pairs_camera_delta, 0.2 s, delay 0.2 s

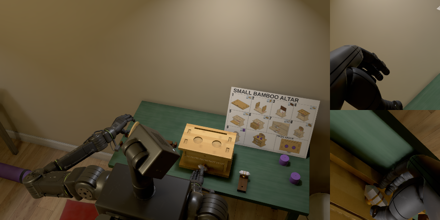R 179 292 1529, 31 -76 57, -3 59 81, 26, tips 12 19 104, 18 59 105, 3 58 105, -11 60 102, -23 61 92. L -167 77 1552, 47 9 88, -39 91 11, 43, tips 12 -11 104, 18 -67 105, 3 -67 105, -10 -67 102, -24 -69 92. Base. Camera 1342, -6 -71 -70

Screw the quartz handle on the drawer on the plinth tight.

R: position x=+4 y=-8 z=+10 rotation rx=+0.1 ry=-0.1 rz=+0.4 grip=-25 thumb thumb_x=+0 thumb_y=+8 thumb_z=+0 index index_x=+0 index_y=-6 index_z=+0 middle middle_x=+0 middle_y=-7 middle_z=+0 ring ring_x=+1 ring_y=-8 ring_z=+0 little little_x=+0 little_y=-8 little_z=+0 | L: position x=+0 y=+0 z=+1 rotation rx=+0.0 ry=-0.1 rz=+0.1 grip=+1 thumb thumb_x=+0 thumb_y=+0 thumb_z=+0 middle middle_x=+0 middle_y=+0 middle_z=+0 ring ring_x=+0 ring_y=+0 ring_z=+0 little little_x=+0 little_y=+0 little_z=+0 | base forward=+0 left=+0 turn_left=+0.0
